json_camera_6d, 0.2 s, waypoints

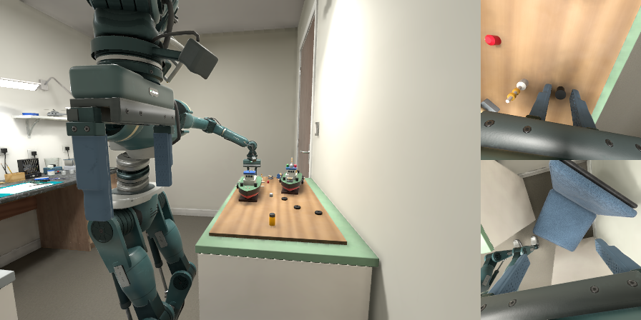R -116 33 250, 0 99 13, -13 13 -98, 110. L 75 115 1410, 0 99 13, -99 -1 14, 32. Base. Camera 330, 0 -99 -13
{"right": {"position": [-0.116, 0.033, 0.250], "rotation": [0.992, 0.012, -0.125, -0.126, 0.128, -0.984], "gripper": 0.110}, "left": {"position": [0.075, 0.115, 1.410], "rotation": [-0.142, 0.130, -0.981, -0.990, -0.015, 0.142], "gripper": 0.032}, "base": [0.000, 0.000, 0.000]}

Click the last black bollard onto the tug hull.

{"right": {"position": [-0.116, 0.033, 0.250], "rotation": [0.992, 0.012, -0.126, -0.126, 0.129, -0.984], "gripper": 0.110}, "left": {"position": [0.076, 0.119, 1.410], "rotation": [-0.143, 0.130, -0.981, -0.990, -0.014, 0.142], "gripper": 0.032}, "base": [0.000, 0.000, 0.000]}
